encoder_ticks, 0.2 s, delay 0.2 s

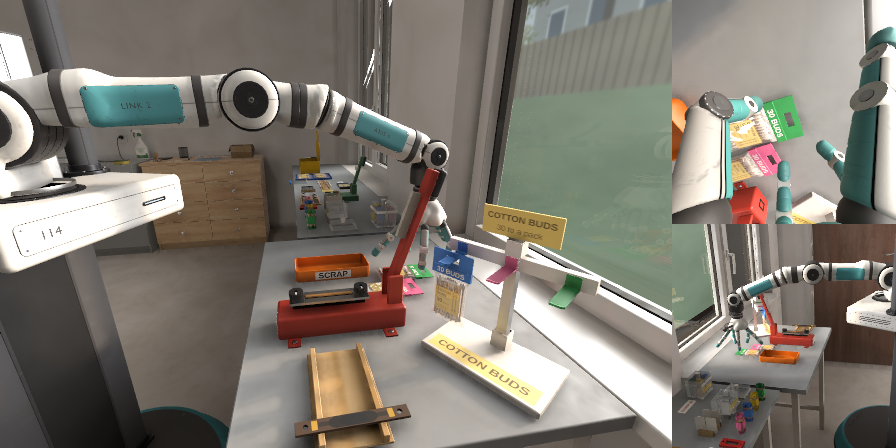R joints -34 79 33 0 68 84, 679 414 53, -1 -1 -100, 64 -77 0, 87, tips 0 -52 147, 113 -37 129, 31 42 147, -30 41 147, -113 -36 129. Torso joints 656. Base. Camera 660 -343 386, -25 92 -32, 97 25 -2
1664,2942,2426,2048,2827,3006,87,0,-52,147,113,-37,129,31,42,147,-30,41,147,-113,-36,129,656,0,0,2048

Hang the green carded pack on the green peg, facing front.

1664,2949,2422,2047,2824,3012,88,0,-52,147,113,-36,129,30,42,147,-30,42,147,-113,-36,129,656,0,0,2048
